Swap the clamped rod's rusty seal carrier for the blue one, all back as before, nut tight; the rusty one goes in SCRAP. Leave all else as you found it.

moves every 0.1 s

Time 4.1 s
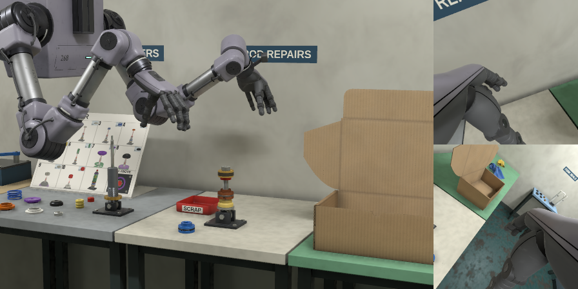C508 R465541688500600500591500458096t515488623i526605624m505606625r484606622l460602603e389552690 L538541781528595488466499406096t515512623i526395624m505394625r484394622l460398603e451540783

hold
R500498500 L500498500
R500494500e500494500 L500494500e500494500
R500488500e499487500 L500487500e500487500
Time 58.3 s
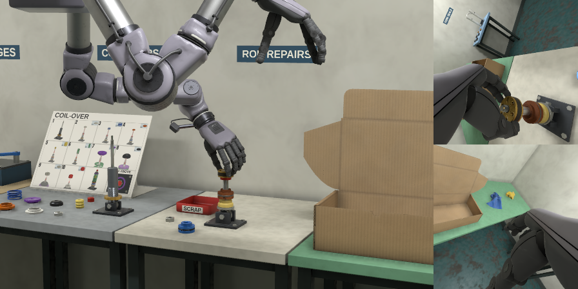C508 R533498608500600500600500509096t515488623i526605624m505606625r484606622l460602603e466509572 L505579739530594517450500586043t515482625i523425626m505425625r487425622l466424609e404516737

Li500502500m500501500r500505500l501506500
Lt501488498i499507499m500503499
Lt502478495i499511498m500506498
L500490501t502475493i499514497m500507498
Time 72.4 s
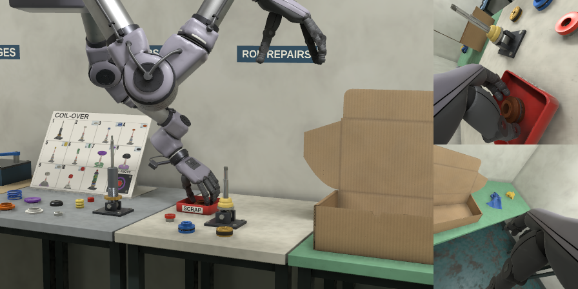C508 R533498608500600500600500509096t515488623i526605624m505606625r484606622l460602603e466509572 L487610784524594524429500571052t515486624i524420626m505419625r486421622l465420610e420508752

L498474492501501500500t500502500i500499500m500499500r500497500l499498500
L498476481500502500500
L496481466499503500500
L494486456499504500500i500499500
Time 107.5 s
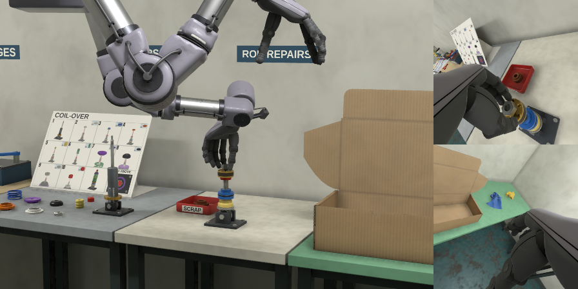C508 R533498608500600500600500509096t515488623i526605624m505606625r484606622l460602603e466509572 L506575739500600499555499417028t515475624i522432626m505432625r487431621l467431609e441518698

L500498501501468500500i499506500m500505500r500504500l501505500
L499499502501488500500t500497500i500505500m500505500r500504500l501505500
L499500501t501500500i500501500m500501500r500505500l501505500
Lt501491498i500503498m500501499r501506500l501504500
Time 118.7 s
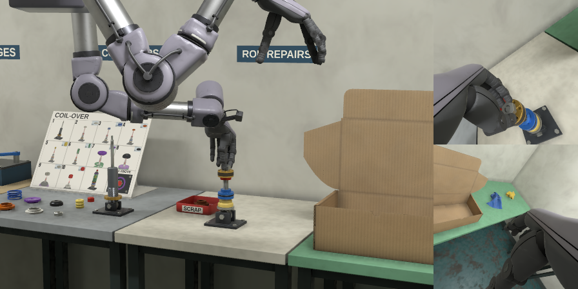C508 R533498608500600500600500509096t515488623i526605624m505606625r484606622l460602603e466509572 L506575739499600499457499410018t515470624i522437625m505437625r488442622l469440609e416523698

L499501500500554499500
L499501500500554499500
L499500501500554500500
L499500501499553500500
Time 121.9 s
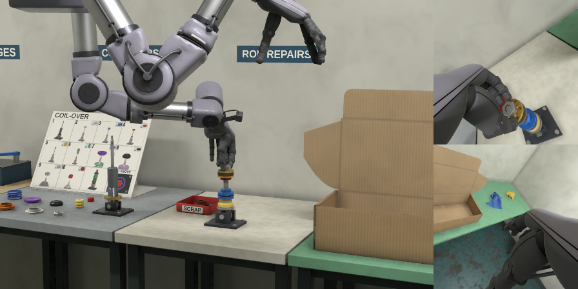C508 R533498608500600500600500509096t515488623i526605624m505606625r484606622l460602603e466509572 L506576739500600499479499402031t515476624i523430625m505430625r487430622l467429609e420522696

L501499500500445500500
L501499500500445501500t500499500i500502500m500502500r500502500l500502500
L501499501500446501500t500496500i500505500m500505500r500505500l501505500
L500499501500449501500i500505500
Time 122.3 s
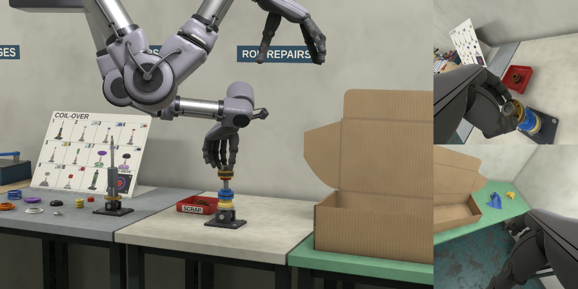C508 R533498608500600500600500509096t515488623i526605624m505606625r484606622l460602603e466509572 L506576739501600499555499416028t515475624i522432625m505432625r487432622l467431609e441519698

L500499501500467501500t500496500i499505500m500505500r500505500l501505500
L500499500500487502500t500496500i499505500m500505500r500505500l501505500
L499500499t500498500i500502500m500501500r500505500l501505500
Lt501492498i500504499m500501499
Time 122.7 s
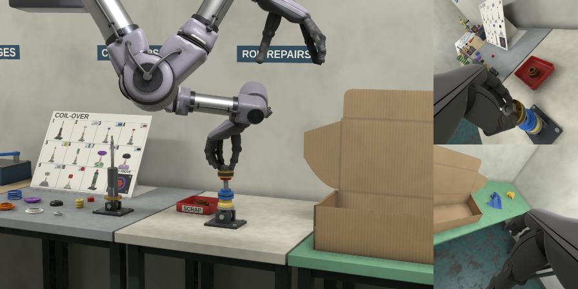C508 R533498608500600500600500509096t515488623i526605624m505606625r484606622l460602603e466509572 L506575739500600500577500436021t515472624i522436626m505436626r488439622l469437609e448516701

L500500500500503500500t501486496i500507497m500502498
L500500500500522500500
L500500500500542499500t502485496i499509498m500505499r500502500l500502500
L500500500500551499500t502485496i499510498
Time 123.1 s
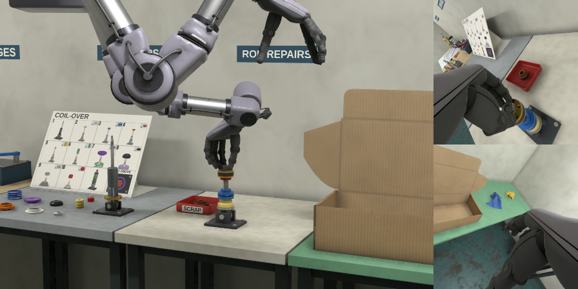C508 R533498608500600500600500509096t515488623i526605624m505606625r484606622l460602603e466509572 L506576739500600499553499415019t515470624i522436625m505436625r488440622l469439609e441519698

L500500500501553500500t502483495i499511497m500506499
L500500500501553500500t502481494i499512496m500506498l500501500
L499500500500555499500t503480494
L499500500500554499500
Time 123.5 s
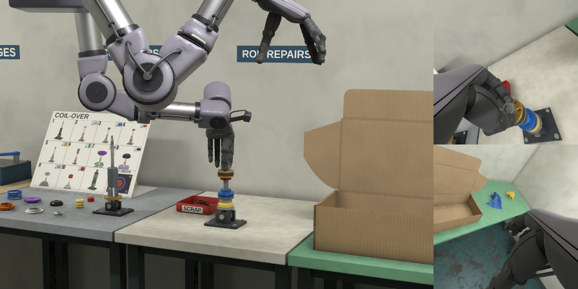C508 R533498608500600500600500509096t515488623i526605624m505606625r484606622l460602603e466509572 L506576739499600500476500403018t515470624i522437625m505437625r488442622l469441609e421522696

L499500500500554499500t503480493
L500500500499553499500
L500500500499554500500
L500500500499553499500
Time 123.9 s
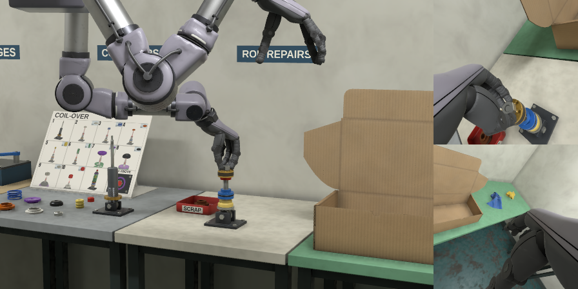C508 R533498608500600500600500509096t515488623i526605624m505606625r484606622l460602603e466509572 L505576739499600500413499450018t515470624i522437626m505437625r488442622l469441609e406522707

L500500500499553499500
L500500500499554500500
L500500500499554500500
L500500500499554500500
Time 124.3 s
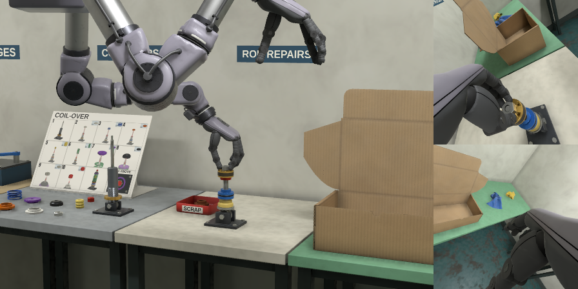C508 R533498608500600500600500509096t515488623i526605624m505606625r484606622l460602603e466509572 L505576739500600501404499527018t515470624i522437626m505437625r488442622l469441609e404518730

L500500500498553501500
L500499501498554501500
L500499500499553501500
L500499500499554501500
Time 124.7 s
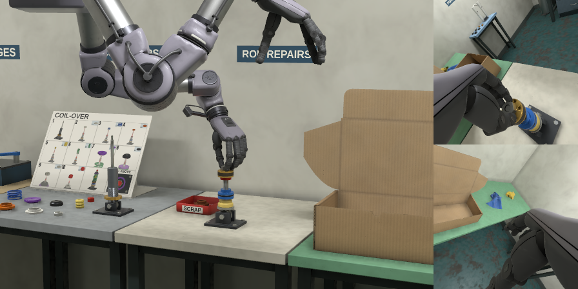C508 R533498608500600500600500509096t515488623i526605624m505606625r484606622l460602603e466509572 L505576739501600501452499587018t515469624i522437626m505437625r488442622l469441609e420514741

L500499500499554501500t501486496i499510497m500504498
L500499500499554501500t500495499i500503499m500501499
L500499500499548502500t500501500i500499500m500499500
L500499500500510502500r500499500l500499500
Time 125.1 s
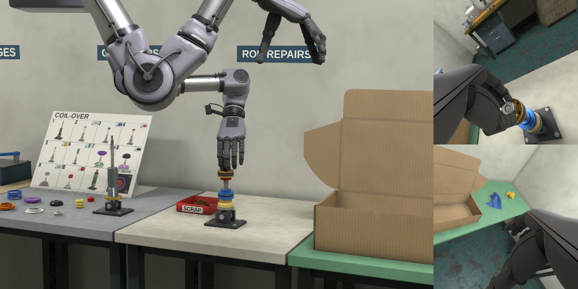C508 R533498608500600500600500509096t515488623i526605624m505606625r484606622l460602603e466509572 L506576740501600500525500597020t515470624i522435626m505436625r488442622l469441609e442512735

L499499500500470501500i500499500m500499500r500498500l500498500
L496501501500450501500t500501500i500499500
L499500499499445501500t501502500i500497500m500497500r500496500l499496500
L500500498499444500500t500505500i501495500m500495500r499493500l499493500
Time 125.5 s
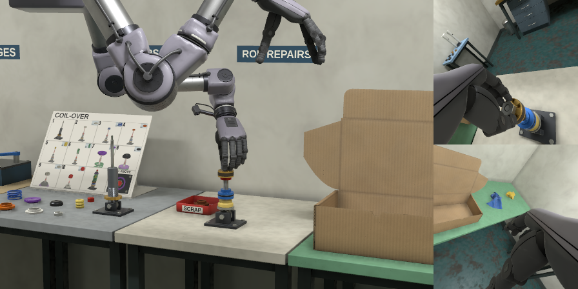C508 R533498608500600500600500509096t515488623i526605624m505606625r484606622l460602603e466509572 L505576740499600501468499595023t515472624i522433626m505434625r488440622l469439609e425514741

L500500499499445499500t500504500i501495499r499490500l498492500
L500500499499446499500m500497500l498493500
L500499499500445499500i500499500
L501499499500445499500i500501500
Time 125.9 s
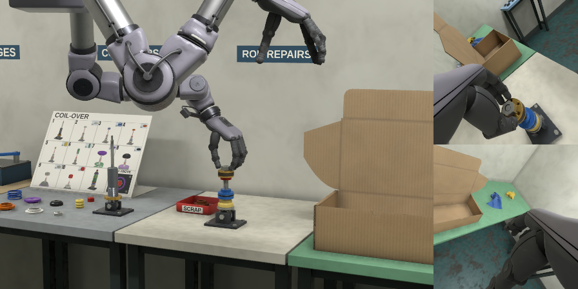C508 R533498608500600500600500509096t515488623i526605624m505606625r484606622l460602603e466509572 L505576740499600500410499543032t515476624i523429625m505430625r487430622l467430609e407517735

L501500498500445499500
L501500499500445500500
L501500499500446500500
L501500499501445500500
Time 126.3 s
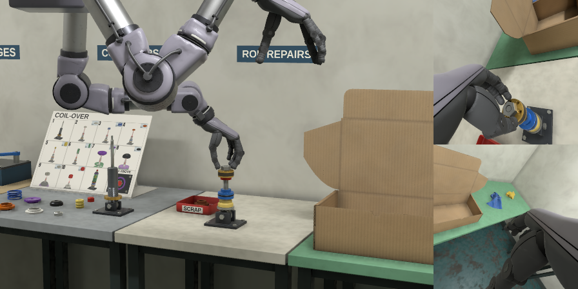C508 R533498608500600500600500509096t515488623i526605624m505606625r484606622l460602603e466509572 L505575739499600499406499465031t515476624i523430625m505430625r487430622l467430609e404522713

L501500499501445500500
L502500499501444500500
L501500500501445500500
L501500500501446500500
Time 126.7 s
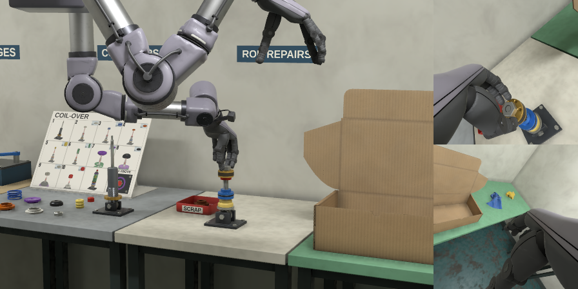C508 R533498608500600500600500509096t515488623i526605624m505606625r484606622l460602603e466509572 L506575739500600499460499408031t515476624i523430625m505430625r487430622l467430609e416523698

L501500500501446500500
L501500500500445500500
L501500501500445501500m500502500r500502500l500502500
L501499501500446501500t500496500i500504500m500505500r500505500l501505500
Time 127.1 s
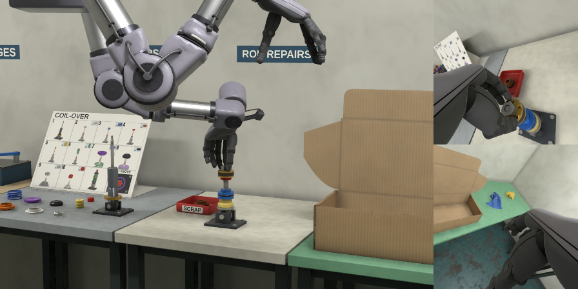C508 R533498608500600500600500509096t515488623i526605624m505606625r484606622l460602603e466509572 L506576739501600499537499407031t515476624i523430625m505430625r487430622l467430609e436520697

L500499501500448501500i499507500m500505500
L500499500500467501500m500505500r500505500l501505500
L499499500500487501500t500497500m500505500r500505500l501504500
L499500499500497501500t500501500i500499500m500501499r500505500l501504500
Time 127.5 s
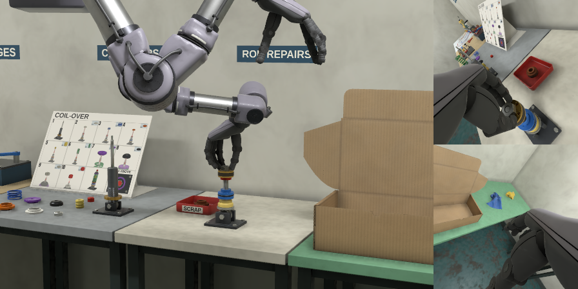C508 R533498608500600500600500509096t515488623i526605624m505606625r484606622l460602603e466509572 L506576739501600500576499436022t515473624i522436625m505436626r488436622l468436609e448516701

Lt501494499i500502499m500501499
Lt501489497i500505499m500501499r500502500
L500500500500504500500t501491498i500504499l500501500
L500500500500522500500t501491498i500505499m500502499
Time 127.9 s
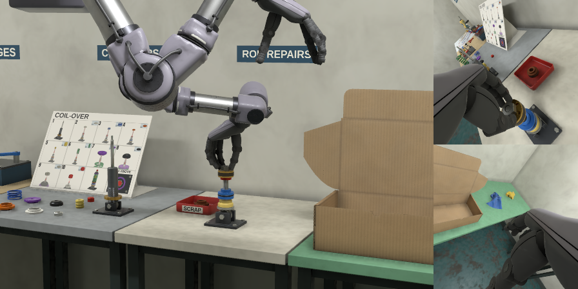C508 R533498608500600500600500509096t515488623i526605624m505606625r484606622l460602603e466509572 L506576739500600500575500434020t515471624i522436625m505436625r488440622l469439609e448516701

L500500500500542500500t501490497i500506498m500503499
L500500500500552500500t501488497i499507498
L500500500500554500500t501486496i499508498m500504499
L500500500500553499500t501485495i499509497
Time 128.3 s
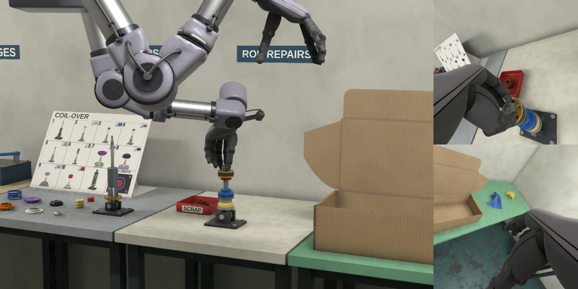C508 R533498608500600500600500509096t515488623i526605624m505606625r484606622l460602603e466509572 L506576739499600499517499401019t515470624i522436625m505436625r488440622l469439609e431521696

L499500500500555499500t502483494i499510497m500505498
L499500500500554499500
L500500500500554499500t502481494i499512496m500506498r500502500l500502500
L500499501500553499500t502482495
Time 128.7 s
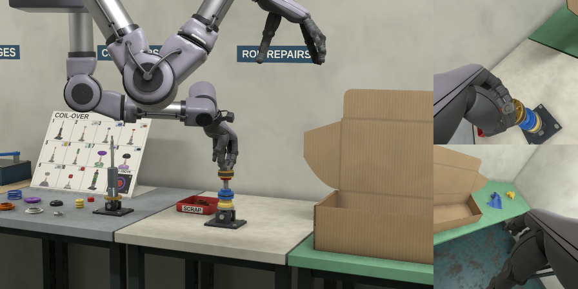C508 R533498608500600500600500509096t515488623i526605624m505606625r484606622l460602603e466509572 L506576739499600500440499420018t515470623i522437625m505437625r488440622l469439609e412523700

L500499501499553499500
L500499501499554499500
L500500500499553500500
L500500500499553500500
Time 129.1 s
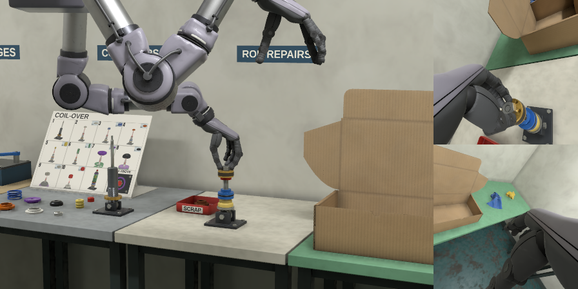C508 R533498608500600500600500509096t515488623i526605624m505606625r484606622l460602603e466509572 L505576739499600501401499486018t515470624i522437625m505437625r488442622l469441609e403521718

L500500501499555500500
L500499500499555500500
L500499500498554500500
L500500501498553501500
